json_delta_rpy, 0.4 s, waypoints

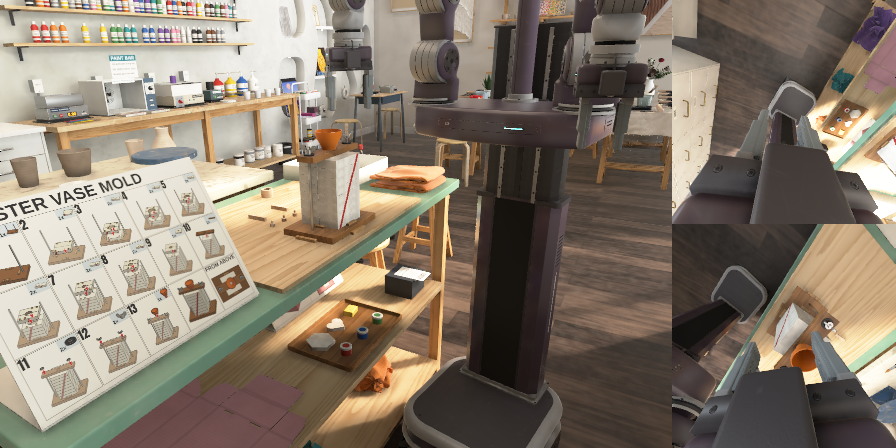R 363 -229 1197, -1 0 -100, 81 -59 0, 75. L 340 290 1155, -1 -1 -100, 35 -94 0, 42. Base. Camera 1225 486 1307, -70 -63 -34, -66 75 -3

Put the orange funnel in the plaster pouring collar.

{"right": {"position": {"x": 10.0, "y": 32.8, "z": 7.6}, "rotation": {"roll": 0.7, "pitch": 0.0, "yaw": 0.0}}, "left": {"position": {"x": 0.0, "y": -0.2, "z": 0.0}}}
